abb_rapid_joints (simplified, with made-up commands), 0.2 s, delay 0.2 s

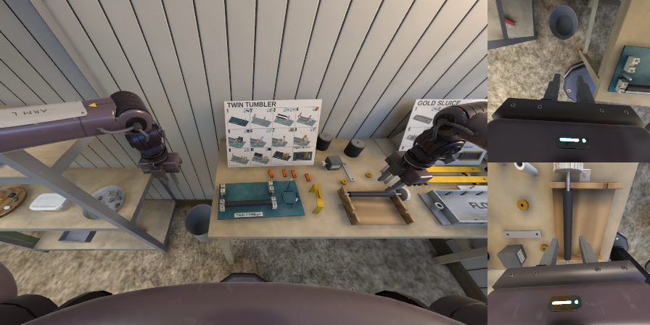R joints 112 73 -123 78 -80 9 -2, 455 -526 116, 0 1 -100, -100 -10 0, 38. L joints 115 52 -122 109 -74 10 -34, 458 258 138, 0 0 -100, 4 -100 0, 30. Torso joints 769. Base. Head 0 50. Camera 133 -2 626, 64 0 -77, 0 -100 0
T_ROB_R: MoveAbsJ [112.0,73.2,-123.0,78.0,-79.7,9.2,-2.0], v10, fine, tool0;
T_ROB_R: g_MoveTo 38.1;
T_ROB_L: MoveAbsJ [114.9,52.4,-121.6,108.8,-74.2,10.2,-33.8], v10, fine, tool0;
T_ROB_L: g_MoveTo 30.4;
Set_torso [769.3];
Set_base [0.0,0.0,0.0];
Set_head [0.0,49.9];

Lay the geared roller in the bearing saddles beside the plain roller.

T_ROB_R: MoveAbsJ [106.9,72.4,-123.4,74.3,-74.4,9.5,1.6], v150, fine, tool0;
Set_head [0.1,49.9];
